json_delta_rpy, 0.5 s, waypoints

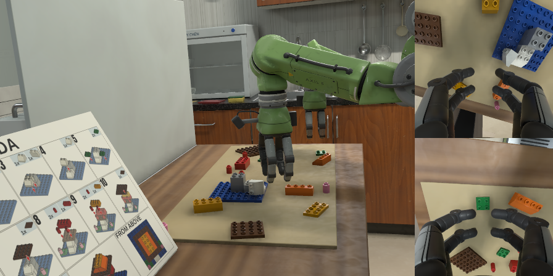R 396 -362 62, 0 0 -100, -15 99 0, 23, tips 18 -19 131, 18 20 131, -18 19 131, -18 -19 131. L 431 81 80, 0 0 -100, 39 -92 0, 36, tips 18 27 145, 18 -25 145, -18 -24 145, -18 25 145. Base. Camera 234 1015 366, 35 -92 -20, -94 -34 -8

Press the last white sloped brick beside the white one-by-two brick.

{"right": {"position": {"x": 0.1, "y": 0.3, "z": 0.0}, "thumb": {"thumb_x": 0.0, "thumb_y": 0.1, "thumb_z": 0.0}, "index": {"index_x": 0.0, "index_y": -0.4, "index_z": 0.2}, "middle": {"middle_x": 0.0, "middle_y": 0.3, "middle_z": 0.3}, "ring": {"ring_x": 0.0, "ring_y": -0.4, "ring_z": 0.3}}, "left": {"position": {"x": 40.4, "y": -13.8, "z": 0.6}, "rotation": {"roll": 0.3, "pitch": 0.2, "yaw": 46.8}, "grip": 0.35, "thumb": {"thumb_x": 0.0, "thumb_y": 2.6, "thumb_z": 1.3}, "index": {"index_x": 0.0, "index_y": -5.0, "index_z": 2.0}, "middle": {"middle_x": 0.0, "middle_y": -6.2, "middle_z": 1.6}, "ring": {"ring_x": 0.0, "ring_y": 5.0, "ring_z": 2.0}}, "base": {"forward": 0.4, "left": -0.2, "turn_left": 0.0}}
